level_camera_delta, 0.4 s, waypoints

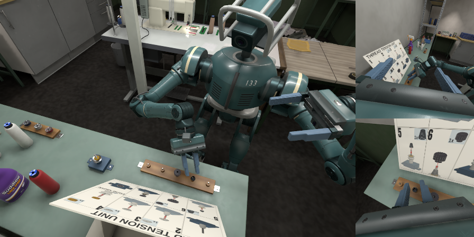R 62 585 287, 18 71 -68, -97 -1 -26, 26. L 259 309 292, -98 20 1, 2 7 100, 110. Base. Camera 1509, 2 74 67, 100 -2 0

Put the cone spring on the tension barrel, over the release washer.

R508520498500495500500 L500500500 B500500500
